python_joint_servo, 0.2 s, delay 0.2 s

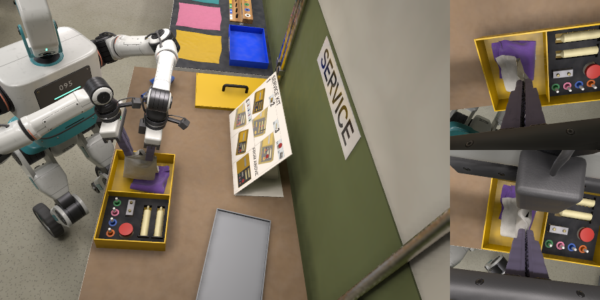R joints 111 17 -82 90 -76 93 -146, 454 6 201, 16 15 -97, 67 -74 -1, 2. L joints 120 12 -107 65 -52 93 92, 504 51 181, -10 -9 -99, 68 -74 0, 3. Torso joints 239. Base. Camera 1080 -416 1131, -34 54 -77, 75 65 13
right.servo_j([1.939, 0.296, -1.424, 1.577, -1.331, 1.622, -2.544])
right.gripper.move(0.002)
left.servo_j([2.086, 0.213, -1.876, 1.129, -0.907, 1.627, 1.605])
left.gripper.move(0.003)
torso.move(0.239)
base.move(0.000, 0.000, 0.000)

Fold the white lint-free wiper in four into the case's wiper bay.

right.servo_j([1.891, 0.340, -1.450, 1.597, -1.374, 1.591, -2.584])
right.gripper.move(0.000)
left.servo_j([2.029, 0.148, -1.888, 1.048, -0.929, 1.598, 1.581])
left.gripper.move(0.001)
